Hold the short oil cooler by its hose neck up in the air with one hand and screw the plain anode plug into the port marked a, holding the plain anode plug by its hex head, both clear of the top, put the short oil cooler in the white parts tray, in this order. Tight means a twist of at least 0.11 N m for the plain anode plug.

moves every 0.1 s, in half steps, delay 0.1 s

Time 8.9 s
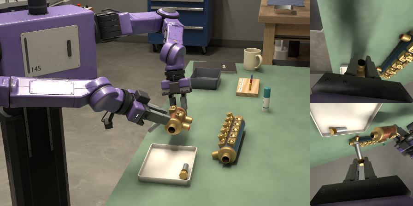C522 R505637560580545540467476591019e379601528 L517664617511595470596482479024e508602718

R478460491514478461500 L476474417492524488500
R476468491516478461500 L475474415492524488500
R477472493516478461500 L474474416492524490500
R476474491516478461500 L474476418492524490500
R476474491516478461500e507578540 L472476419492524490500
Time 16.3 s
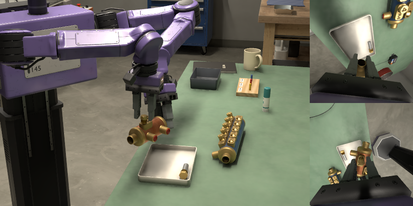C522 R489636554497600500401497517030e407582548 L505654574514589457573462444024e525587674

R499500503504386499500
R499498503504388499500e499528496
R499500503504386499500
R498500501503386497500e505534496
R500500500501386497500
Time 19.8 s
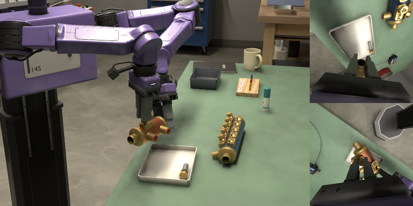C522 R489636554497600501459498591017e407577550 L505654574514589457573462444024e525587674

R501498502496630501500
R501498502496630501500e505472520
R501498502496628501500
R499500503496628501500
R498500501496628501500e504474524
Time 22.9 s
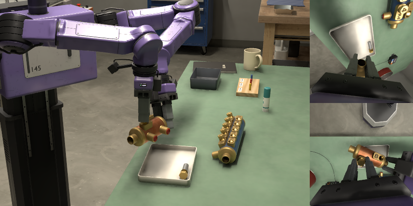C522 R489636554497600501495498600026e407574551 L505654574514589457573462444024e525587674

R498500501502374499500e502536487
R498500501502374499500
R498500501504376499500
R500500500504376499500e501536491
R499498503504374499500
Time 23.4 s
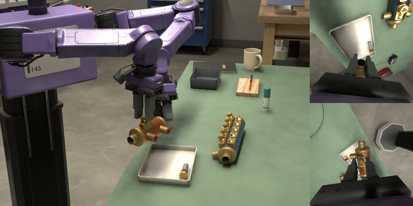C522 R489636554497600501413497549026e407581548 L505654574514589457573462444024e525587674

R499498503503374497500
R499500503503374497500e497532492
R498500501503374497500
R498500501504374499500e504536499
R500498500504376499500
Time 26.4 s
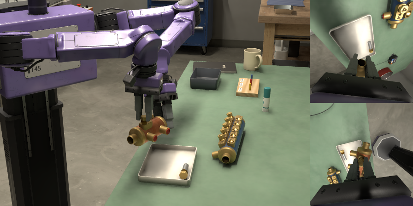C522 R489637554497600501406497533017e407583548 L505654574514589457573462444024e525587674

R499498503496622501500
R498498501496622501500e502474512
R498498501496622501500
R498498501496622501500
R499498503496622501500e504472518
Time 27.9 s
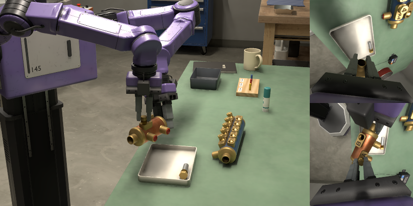C522 R489637554497600501599503488017e409564561 L505654574514589457573462444024e525587674

R499498503496622501500
R499498503496598501500
R498500501498556501500
R498498501500520500500
hold
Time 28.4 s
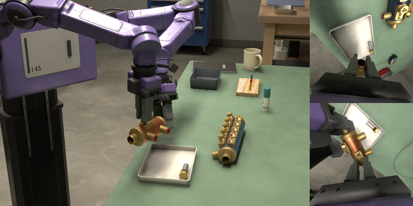C522 R489637554497600501559502419017e410560567 L505654574514589457573462444024e525587674

hold
hold
R499500503500500500510
R501500502500500500509
hold
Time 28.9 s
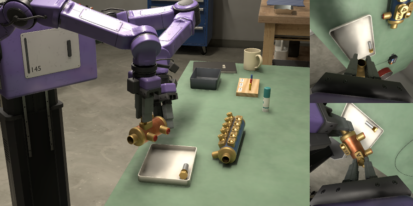C522 R489637554497600501557502418027e410560567 L505654574514589457573462444024e525587674

hold
R498498501500474500500
R498498501502430499500
R498498501504394499500e492514469
R498498501504376499500
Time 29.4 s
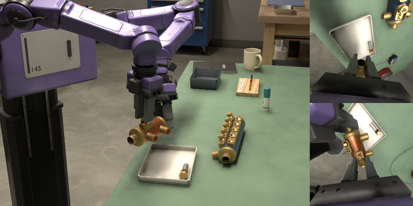C522 R489637554497600501577503436026e410561566 L505654574514589457573462444024e525587674

R498500501504372499500
R498500501504372499500e491524467
R498498501504372499500
R498498501503372497500
R498500501503372497500
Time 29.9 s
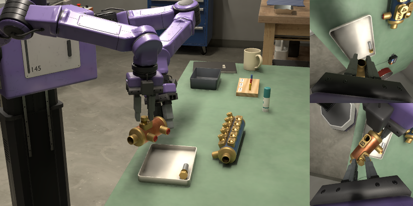C522 R489637554497600501595503532026e408566559 L505654574514589457573462444024e525587674

R499500503504372499500e495530474
R499500503504372499500
R500500500504372499500
R498500501504372499500e497530480
R498500501504372499500
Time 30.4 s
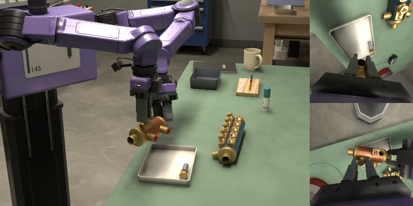C522 R489637554497600501522499598026e407572553 L505654574514589457573462444024e525587674

R498498501504372499500e498534482
R500498500503372497500
R498500501503372497500
R498500501503372497500e502534487
R498500501502372499500
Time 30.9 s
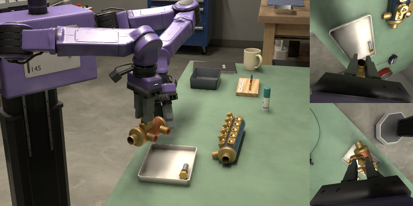C522 R489637554497600501428497569026e407579549 L505654574514589457573462444024e525587674

R499498503502372499500
R499498503503372497500e504534492
R499500503503372497500
R498500501503372497500
R497500499504372499500e501534497
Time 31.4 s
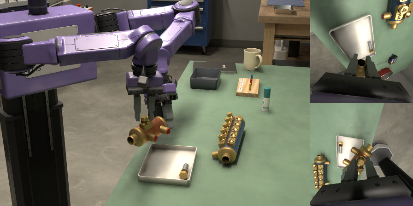C522 R489637554497600501404498474026e407586547 L505654574514589457573462444024e525587674

R498498501504372499500
R500500500504372499500e503536501
R501500502503372497500
R499500503503372497500e507538502
R498500501501396497500
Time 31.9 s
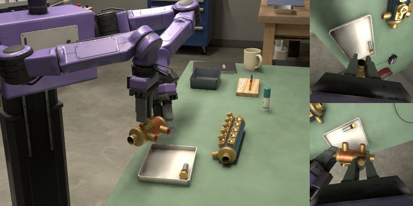C522 R489637554497600501472500404026e408594547 L505654574514589457573462444024e525587674

R498500501500440500500
R498500501500478500500
hold
R498498501500500500474
hold
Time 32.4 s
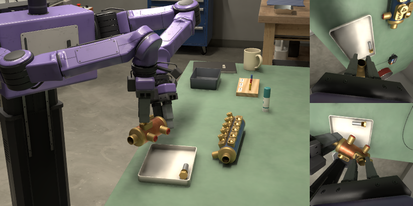C522 R489637554497600501509501400026e408598547 L505654574514589457573462444024e525587674

hold
hold
R501500502500524500500
R501500502498566501500
R498498501498602501500e499474496
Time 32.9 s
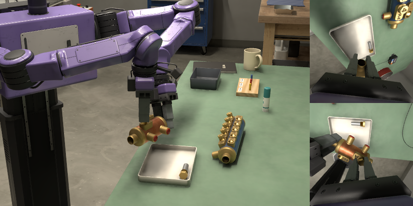C522 R489637554497600501501501400019e408597547 L505654574514589457573462444024e525587674

R498498501496618501500
R498498501496620501500e497474499
R499498503496622501500
R499498503496622501500e498474501
R499498503496622501500
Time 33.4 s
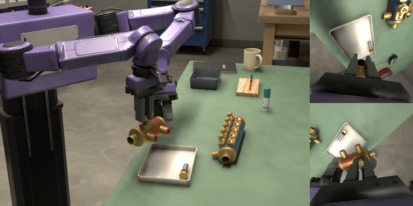C522 R489637554497600501420498440019e407591547 L505654574514589457573462444024e525587674

R498498501496620501500
R498498501496620501500e499472504
R498498501496622501500
R498500501496622501500
R500498500496622501500e501468510
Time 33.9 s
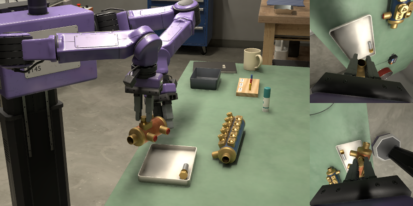C522 R489637554497600501405497532019e407584547 L505654574514589457573462444024e525587674

R499498503497622503500
R499498503497622503500
R499498503496622501500e503470514
R498498501496620501500
R498498501496620501500
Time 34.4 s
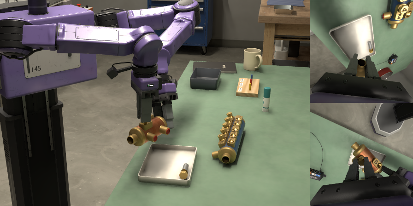C522 R489637554497600501474498597019e407576550 L505654574514589457573462444024e525587674

R498498501496620501500e504474518
R499498503496622501500
R499500503496622501500
R499500503496622501500e505476521
R499498503498622501500
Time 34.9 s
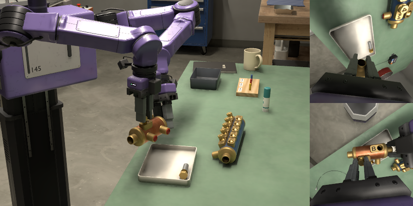C522 R489637554497600501565501576019e407570555 L505654574514589457573462444024e525587674

R498498501498622501500
R498498501496620501500
R499498503496620501500e506480525
R499498503496622501500
R499500503496622501500
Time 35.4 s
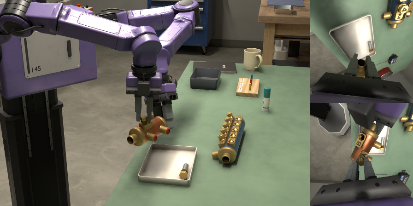C522 R489637554497600501599503489019e409564560 L505654574514589457573462444024e525587674

R501500502496622501500
R501498502496620501500e510486528
R501498502498598501500
R499498503498556501500
R498500501500522500500
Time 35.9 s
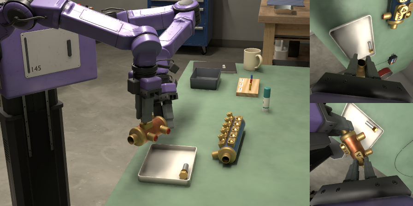C522 R489637554497600501554502416019e410561567 L505654574514589457573462444024e525587674

hold
hold
R499498503
R499498503500498500510
R499498503500498500507
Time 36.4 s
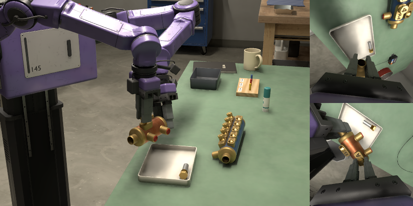C522 R489637554497600501550502413020e411560567 L505654574514589457573462444024e525587674

hold
hold
R498500501500476500500
R498498501502432499500
R498498501504394499500
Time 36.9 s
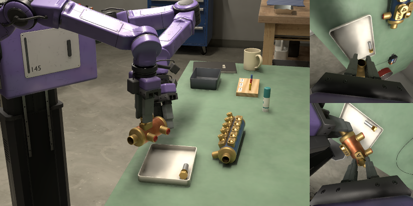C522 R489637554497600501558503418026e411561567 L505654574514589457573462444024e525587674

R500498500504376499500e491520467
R500500500503372497500
R498500501503372497500
R498498501504372499500e492522469
R498500501504372499500
